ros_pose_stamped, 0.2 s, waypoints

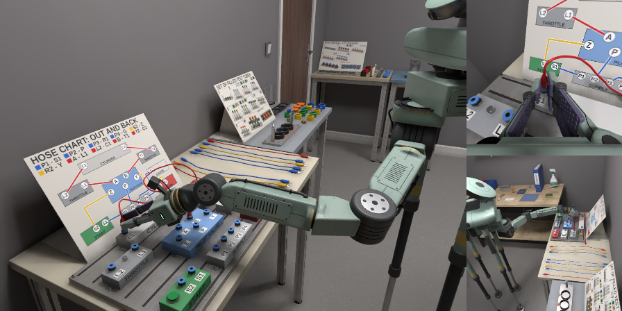R 1019 169 84, 89 -12 -44, -14 -99 0, 11. Base. Camera 743 890 579, 0 -92 -40, -100 1 -3
pose: {position: {x: 1.0188, y: 0.1686, z: 0.0844}, orientation: {x: 0.846, y: -0.060, z: 0.528, w: 0.036}}
gripper: {position: 0.0107}
base: {forward: 0.0000, left: 0.0000, turn_left: 0.000}

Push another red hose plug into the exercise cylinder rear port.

pose: {position: {x: 1.0188, y: 0.1686, z: 0.0684}, orientation: {x: 0.851, y: -0.061, z: 0.520, w: 0.035}}
gripper: {position: 0.0000}
